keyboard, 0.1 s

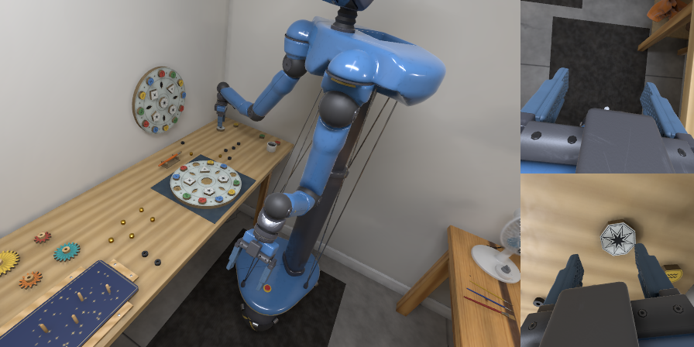R -132 816 1554, 0 100 -1, 10 1 99, 67. L 62 692 420, -28 85 -44, -84 0 55, 94. Base. Camera 880, 9 61 79, 99 -15 0

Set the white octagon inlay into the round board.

R> a1 f1 w4
